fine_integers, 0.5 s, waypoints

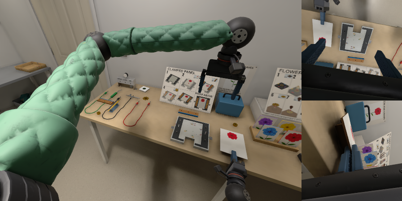R 685 -198 28, 100 2 0, 0 0 100, 3. L 641 -15 394, 0 0 -100, 0 100 0, 110. Base. Head 25 35. Camera 140 37 663, 74 35 -58, 42 -91 0
68527,-19814,2828,12010,12247,12195,329,64060,-1545,39383,3,-31394,-26,11000,0,0,0,4373,6121

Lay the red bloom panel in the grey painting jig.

68477,-19498,5787,11998,12227,12208,47,64065,-1554,39383,2,-31388,-14,11000,5,4,1,4368,6121
